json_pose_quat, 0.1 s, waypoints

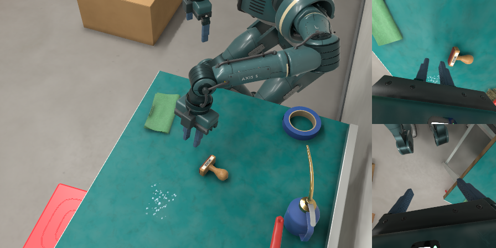R 348 53 127, 0 0 -100, 0 100 0, 110. L 535 428 83, 16 8 -98, -43 90 0, 26. Camera 809 1017 1014, -24 -55 -80, -92 40 0
{"right": {"position": [0.348, 0.053, 0.127], "rotation": [0.000, 0.000, 1.000, 0.000], "gripper": 0.110}, "left": {"position": [0.535, 0.428, 0.083], "rotation": [0.088, -0.222, 0.971, 0.020], "gripper": 0.026}}

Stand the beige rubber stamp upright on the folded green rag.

{"right": {"position": [0.348, 0.053, 0.126]}, "left": {"position": [0.534, 0.431, 0.083], "rotation": [0.092, -0.199, 0.976, 0.017], "gripper": 0.058}}
